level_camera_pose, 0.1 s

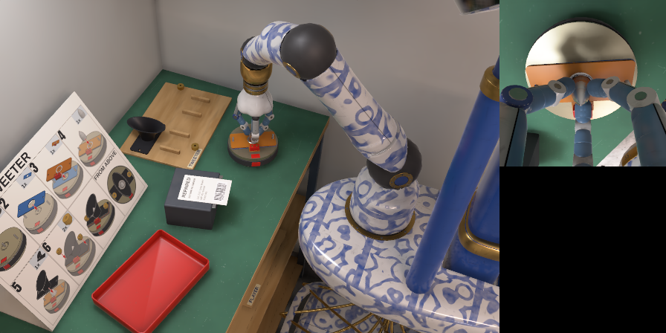R 25 1061 1087, -1 100 -1, 88 0 -47, 15, tips 0 -17 146, 12 7 146, -13 8 146. Base. Camera 1946, 1 74 67, 100 -1 0
R506765522499600499588500453015t500500500i500500500m500500500 B500500500

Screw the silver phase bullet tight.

R506766522500600499596500471016t500499500i501500500m499500500
